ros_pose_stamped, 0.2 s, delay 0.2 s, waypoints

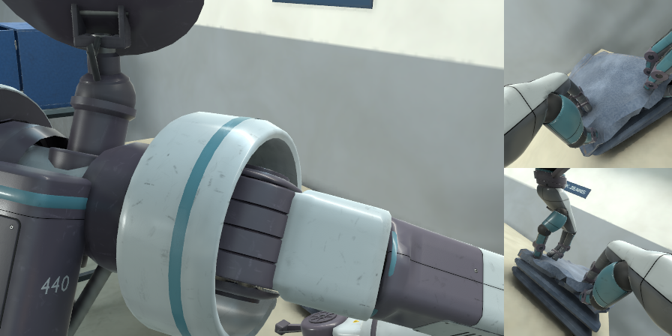R 607 -227 91, 71 -4 -70, 70 -4 71, 6, tips 22 40 154, 30 66 156, 5 67 156. L 705 -104 94, 11 -8 -99, -82 56 -14, 36, tips 22 -30 153, 30 -87 155, 6 -86 154. Base. Camera -403 -426 733, 86 39 -32, 42 -91 3
right_pose: {position: {x: 0.6070, y: -0.2266, z: 0.0914}, orientation: {x: 0.672, y: 0.631, z: 0.266, w: 0.282}}
right_gripper: {position: 0.0060}
right_thumb: {thumb_x: 0.0219, thumb_y: 0.0402, thumb_z: 0.1541}
right_index: {index_x: 0.0298, index_y: 0.0663, index_z: 0.1557}
right_middle: {middle_x: 0.0050, middle_y: 0.0669, middle_z: 0.1555}
left_pose: {position: {x: 0.7046, y: -0.1043, z: 0.0939}, orientation: {x: -0.464, y: 0.883, z: -0.061, w: 0.032}}
left_gripper: {position: 0.0362}
left_thumb: {thumb_x: 0.0218, thumb_y: -0.0302, thumb_z: 0.1535}
left_index: {index_x: 0.0299, index_y: -0.0875, index_z: 0.1548}
left_middle: {middle_x: 0.0061, middle_y: -0.0861, middle_z: 0.1540}
base: {forward: 0.0000, left: 0.0000, turn_left: 0.000}

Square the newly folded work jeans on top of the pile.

right_pose: {position: {x: 0.6010, y: -0.2322, z: 0.0915}, orientation: {x: 0.673, y: 0.631, z: 0.265, w: 0.282}}
right_gripper: {position: 0.0001}
right_thumb: {thumb_x: 0.0226, thumb_y: 0.0588, thumb_z: 0.1491}
right_index: {index_x: 0.0290, index_y: 0.0523, index_z: 0.1505}
right_middle: {middle_x: 0.0058, middle_y: 0.0589, middle_z: 0.1516}
left_pose: {position: {x: 0.7049, y: -0.1042, z: 0.0938}, orientation: {x: -0.466, y: 0.882, z: -0.064, w: 0.035}}
left_gripper: {position: 0.0367}
left_thumb: {thumb_x: 0.0216, thumb_y: -0.0305, thumb_z: 0.1534}
left_index: {index_x: 0.0299, index_y: -0.0874, index_z: 0.1543}
left_middle: {middle_x: 0.0061, middle_y: -0.0860, middle_z: 0.1540}
base: {forward: 0.0003, left: 0.0004, turn_left: 0.000}
